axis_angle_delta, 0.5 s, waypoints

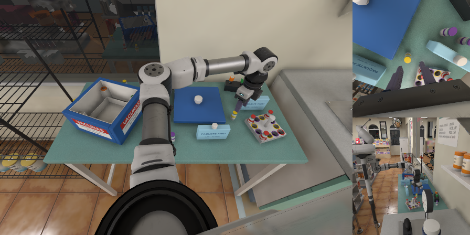R 608 -422 92, -1 0 -100, 43 -90 0, 44. Base. Head -16 52. Camera 243 -20 599, 59 -17 -79, -27 -96 0

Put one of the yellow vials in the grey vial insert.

position: 0.3 1.2 -1.0; rotation: 0.13 0.11 -0.98 1.6
base: 0.0 0.0 0.0
